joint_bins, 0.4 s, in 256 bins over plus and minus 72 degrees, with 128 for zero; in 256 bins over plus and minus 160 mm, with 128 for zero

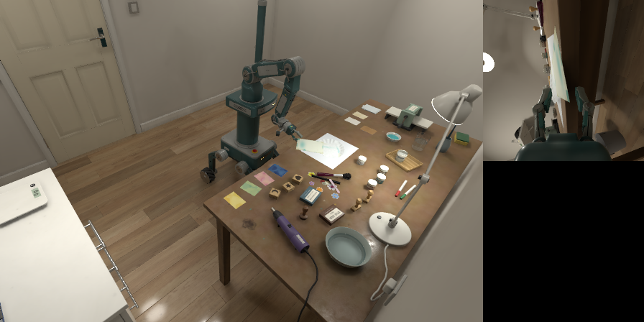R joints 11 60 137 0 -93 90, 474 -84 5, 96 -18 -24, -24 4 -97, 36. Base. Camera 1070 -1333 946, -49 58 -65, 75 66 3

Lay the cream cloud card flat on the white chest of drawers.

128 128 128 128 129 128 132 128 128 128
